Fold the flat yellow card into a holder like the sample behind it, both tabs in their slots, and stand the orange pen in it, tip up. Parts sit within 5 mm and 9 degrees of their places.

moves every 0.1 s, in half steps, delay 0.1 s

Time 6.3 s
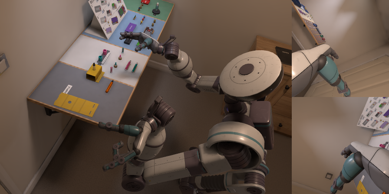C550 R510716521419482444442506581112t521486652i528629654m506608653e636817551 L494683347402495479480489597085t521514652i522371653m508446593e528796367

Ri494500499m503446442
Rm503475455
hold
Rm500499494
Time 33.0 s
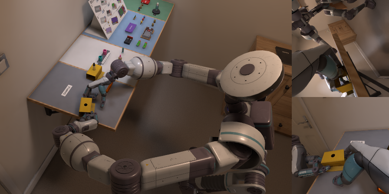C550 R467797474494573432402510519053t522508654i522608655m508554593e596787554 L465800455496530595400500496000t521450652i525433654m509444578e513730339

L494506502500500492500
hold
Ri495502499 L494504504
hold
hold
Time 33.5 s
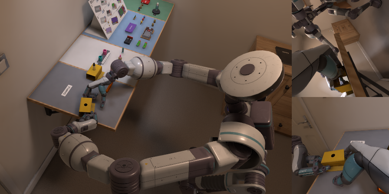C550 R467797473494573432402510519053t522508654i521609654m508554593e596787554 L464800455497529596400503496000t521450652i525433655m509444578e513731340

Lt502486495i503514495
Lt500500501i500501500
Lt500501500i500499500
hold
Lt500501499i500500499
Li500500499
Lt500505500i499496499m500500501
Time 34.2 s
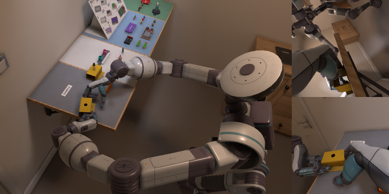C550 R466797473494573432402510519053t522508654i521608654m508554593e596787554 L464800456497530596400503496000t521452652i525430655m509444578e513731340

Ri496501500 Lt500508501i498492500m500500502
Lt500508501i498491500m500501509
Li499495501m500501506
L498504500t501503500i500499500m500501509
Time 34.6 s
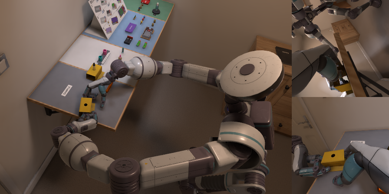C550 R466797474494573432402510519053t522508654i521608655m508554593e596787554 L464800456497530596400503496005t521459653i523422654m509445584e513731340

Lm500500507
hold
Ri496502500
Lm500500501
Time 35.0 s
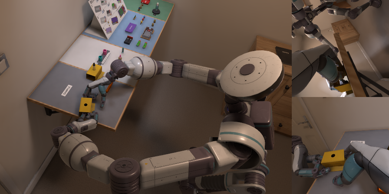C550 R466797474494573432402510519053t522508654i521608655m508554593e596787554 L464800456497530596400503496007t521461653i524422654m509446592e513731340

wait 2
R498518498 L496502494
R498510500i496503499 L497502484
R498500502i497503499 L498500472
R500488506 L498498462
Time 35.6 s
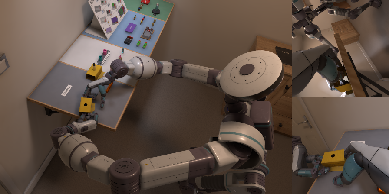C550 R466796474495573432402511519053t522508654i520608655m508554593e595787554 L464800453497530595400503496007t521461653i524422654m509446593e514731337

R501476514i498502499 L501488456e510486471
R501466524i500500499 L503480452e512480467
R502464538t500504499i502495500e503472520 L503470450e514480463
R503468548502500500500t500506496i502492497 L501468448e516482461
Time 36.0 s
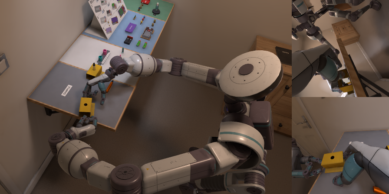C550 R467791477496573432403513519054t522508654i520610654m508554593e595783556 L464797444497529596400503496007t522461653i524422654m509446593e517727330

R515480557508502500500t500509490i502489491 L499468446e518480461
R528498562514502499500t502511483i503490486 L501468448
R540510569522504501500t502508485i503491485 L503474458
R546518569526506502500t501507490i502491491 L502480472
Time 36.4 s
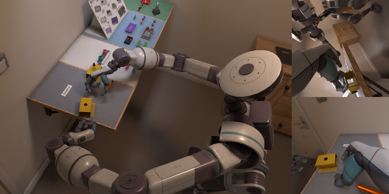C550 R471788490495578438403512522033t523521640i523595642m508554593e601778564 L464790432497530595400503496007t521461653i524422654m509446593e520723321

R548524569526506502500t500507496i501491496 L501490486
R548524569526504502500t500504498i500497499
R548524569526504502500t500501499i500497499e554480539
R546522567524506501500
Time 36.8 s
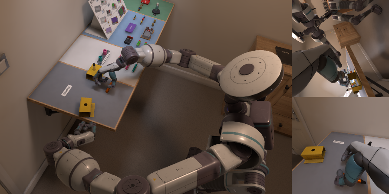C550 R481793506491589454404505528022t524528633i525587635m508554593e614776573 L465788430497530595400503496007t521461653i524422654m509446593e521723320

R537518554520504499500t500502500i500498500
R528514538516502499500t500501500i500499500m500500499
R513508517t501504499i501496499m500500497
R504504506t500502500i500500501m500500499 L498502500
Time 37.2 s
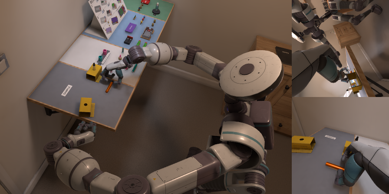C550 R488797517489594467405500531020t524529633i525585635m509554593e621774577 L465788430497530596400503496007t521461653i524422654m509446593e521723320

Rt500502500i500498500
Ri500502501m500500502
Ri500501500m500500501
hold
hold
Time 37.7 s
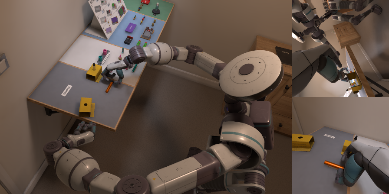C550 R488797517490594467405500531018t524532633i526585635m508554593e620774577 L464788430497530595400503496007t521461653i524422654m509446593e521723320

hold
L502498498
hold
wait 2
R498514500i500499500 L500500500
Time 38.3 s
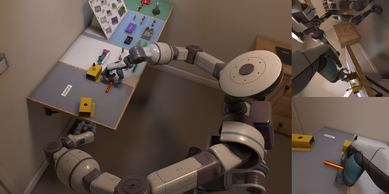C550 R489797517490594467405500531018t524532633i526585635m508554593e620774577 L465787429497530595400503496007t521461653i524422654m509446593e521723320

R498526502t500501500i500498499
R498532502t500503500i500496499m500500497
R500528500t500500501i500499500m500501500
R500524500t500500501i500501500m500500501
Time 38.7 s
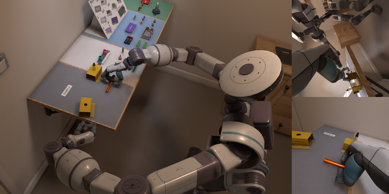C550 R488803517490594467405500531015t524533633i526582635m509554591e621776576 L465787429497530595400503496007t521461653i524422654m509446593e521723320

R500518500
R500514500 L500500500
hold
Ri499501501
hold
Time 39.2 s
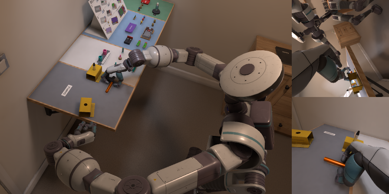C550 R488804517490594467405500531015t525533633i526583634m509554593e621777576 L465787429497530596400503496007t521461653i524422654m509446593e521723320

R500512500t499499501
R500504500
R498496500t499501501i500500501
R498494500t499504501i500496501
Rt500505500
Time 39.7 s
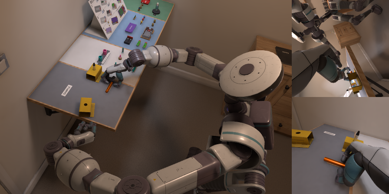C550 R488803517490594467405500531015t524533633i526583635m509554593e621777576 L465787429497530595400503496007t521461653i524422654m509446593e521723320

Ri500495500
Ri501495500
Rt500501500i501495500
R500500500t500501500i501495500
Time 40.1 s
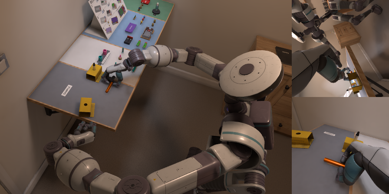C550 R488803517490594467405500531008t524538633i526577636m509554593e621776576 L465787429497530595400503496007t521461653i524422654m509446593e521723320

Rt500502500i500500499
Rt500504500
Rt500504500
Rt500501500
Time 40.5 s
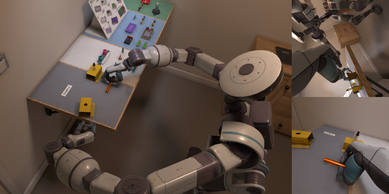C550 R488803517490594467405500531005t524541634i526578635m509554593e621776576 L465787429497530595400503496007t521461653i524422654m509446593e521723320

Rt501504498i501494498m500500498
Rt501509495i502488495m500499496
Rt502514492i503484492
Rm500500496
Rt502516493i502489495m500500496
